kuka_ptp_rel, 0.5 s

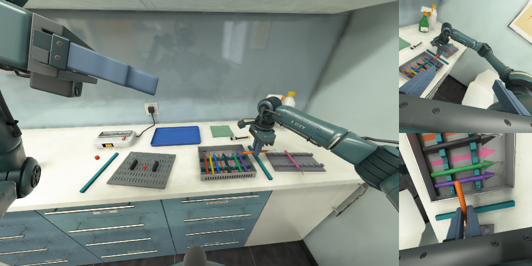R joints 78 40 -72 76 -102 98 -61, 552 -260 79, -1 0 -100, 100 10 -1, 8. L joints 73 34 -14 126 -76 87 31, 326 73 418, 20 -89 -41, -90 -33 27, 110. Torso joints 422. Base. Head -1 34. Camera 118 -2 469, 83 -2 -55, -3 -100 0

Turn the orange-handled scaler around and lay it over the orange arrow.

R: PTP_REL {A1 1.62, A2 -7.74, A3 -3.20, A4 0.90, A5 0.79, A6 -0.68, A7 -36.10}
R: GRIP(0.0)
